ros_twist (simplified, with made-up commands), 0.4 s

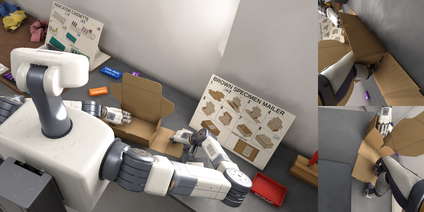R 507 -247 -1, 20 6 -98, 14 99 9, 28, tips 15 17 107, 16 76 107, 6 43 75, -10 41 66, -21 39 60. L 519 109 19, 68 20 -71, -11 98 18, 22, tips 18 -47 123, 22 -59 120, 3 -109 125, -13 -106 121, -28 -104 102. Base. Camera -289 -400 1134, 64 23 -73, 39 -92 6

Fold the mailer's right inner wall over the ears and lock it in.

right_twist: {linear: {x: 0.000, y: -0.002, z: 0.010}, angular: {x: 0.16, y: -0.03, z: -0.01}}
right_gripper: {position: 0.027}
right_thumb: {thumb_x: 0.000, thumb_y: 0.000, thumb_z: 0.000}
right_index: {index_x: 0.000, index_y: 0.000, index_z: 0.000}
right_middle: {middle_x: 0.000, middle_y: 0.000, middle_z: 0.000}
right_ring: {ring_x: 0.000, ring_y: 0.000, ring_z: 0.000}
right_little: {little_x: 0.000, little_y: 0.000, little_z: 0.000}
left_twist: {linear: {x: 0.000, y: 0.000, z: 0.000}, angular: {x: 0.00, y: 0.00, z: 0.00}}
left_gripper: {position: 0.008}
left_thumb: {thumb_x: 0.000, thumb_y: 0.000, thumb_z: 0.000}
left_index: {index_x: 0.000, index_y: 0.000, index_z: 0.000}
left_middle: {middle_x: 0.000, middle_y: 0.000, middle_z: 0.000}
left_ring: {ring_x: 0.000, ring_y: 0.000, ring_z: 0.000}
left_little: {little_x: 0.000, little_y: 0.000, little_z: 0.000}
cmd_vel: {linear: {x: 0.000, y: 0.000}, angular: {z: 0.000}}
